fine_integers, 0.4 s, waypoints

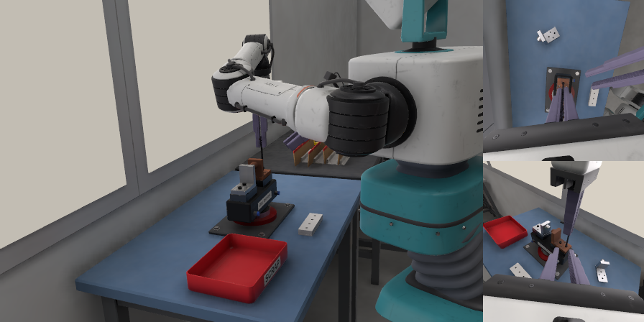R 487 -87 1050, 42 71 -57, 86 -51 0, 24. L 535 -19 1061, 0 -1 -100, -78 -63 0, 4. Base. Camera -344 812 1355, 73 -63 -27, -66 -75 -6
48719,-8710,104968,-21206,-12081,-11048,2447,53518,-1902,106105,28286,-13555,54,425,0,0,0

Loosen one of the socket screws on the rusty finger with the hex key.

48745,-8712,104913,-21214,-12081,-11039,2447,53370,-2246,106012,31379,504,94,38,-4,3,1
